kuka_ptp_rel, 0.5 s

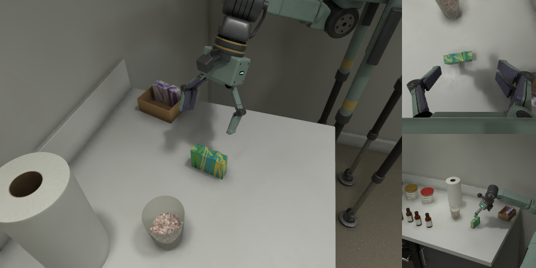R joints -30 107 -76 70 -92 87 32, 498 637 118, 16 41 -90, 93 -35 0, 110. Torso joints 593. Camera 367 1075 548, 22 -66 -72, -95 -30 -2

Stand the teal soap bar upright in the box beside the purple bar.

PTP_REL {A1 -2.73, A2 -1.08, A3 0.82, A4 -3.53, A5 2.00, A6 -0.79, A7 -10.15}
